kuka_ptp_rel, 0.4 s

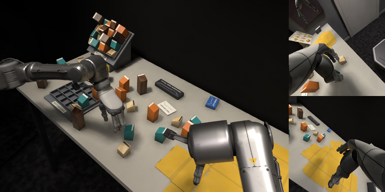R joints 41 96 -21 115 -96 73 -144, 523 -380 263, 0 0 -100, 100 0 0, 104, tips 9 -10 133, 25 112 135, 6 113 135, -11 113 131. L joints 63 41 -50 110 93 -73 -23, 568 11 115, -1 1 -100, 13 99 1, 52, tips 13 -17 134, 26 -85 136, 7 -85 135, -11 -44 71. Torso joints 651. Base. Camera 97 -459 830, 63 43 -65, 60 -80 5

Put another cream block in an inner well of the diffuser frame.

R: PTP_REL {A1 0.27, A2 -0.13, A3 -0.03, A4 0.12, A5 -0.10, A6 0.30, A7 0.18}
L: PTP_REL {A1 0.51, A2 -7.88, A3 -5.59, A4 -3.88, A5 -6.61, A6 3.89, A7 2.35}
